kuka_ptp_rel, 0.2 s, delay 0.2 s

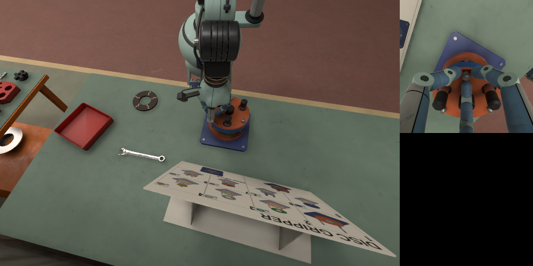R joints 1 18 100 0 52 -169, 470 -13 122, 0 0 -100, -97 22 0, 18, tips 0 -17 147, 15 8 147, -15 9 147. Torso joints 224. Base. Camera 806 -47 614, -48 -2 -88, 1 100 -2

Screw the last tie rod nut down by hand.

PTP_REL {A1 0.01, A2 -0.02, A3 0.01, A4 0.00, A5 0.01, A6 0.70}
GRIP(0.0)
SET_thumb({thumb_x 0.0, thumb_y 4.2, thumb_z -1.5})
SET_index({index_x -2.6, index_y -1.9, index_z -2.1})
SET_middle({middle_x 4.8, middle_y -2.7, middle_z -2.4})
